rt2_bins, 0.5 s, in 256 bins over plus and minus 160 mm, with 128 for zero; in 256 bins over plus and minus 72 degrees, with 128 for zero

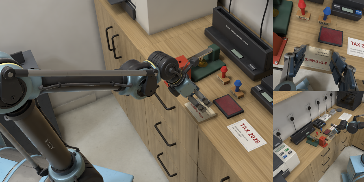R 554 413 861, 38 38 -84, 70 -71 0, 76. Camera 784 -616 1911, -30 66 -69, 94 34 -8

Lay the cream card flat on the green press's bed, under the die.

0 143 142 102 127 128 129 93
